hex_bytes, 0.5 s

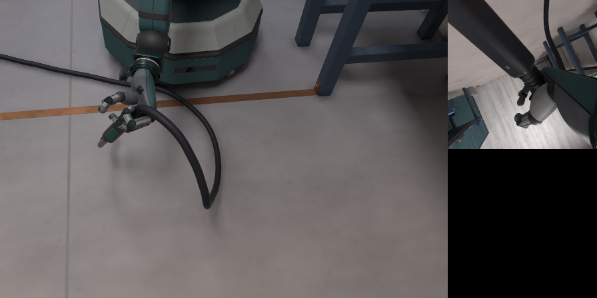R -159 691 531, -63 -18 -75, 66 39 -64, 7, tips 1 15 121, 19 33 103, 6 40 64. Base. Camera 1102, 8 81 57, 100 -10 0

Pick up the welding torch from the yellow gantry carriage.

800800800800800800EF3800800800800800800800800800800800800
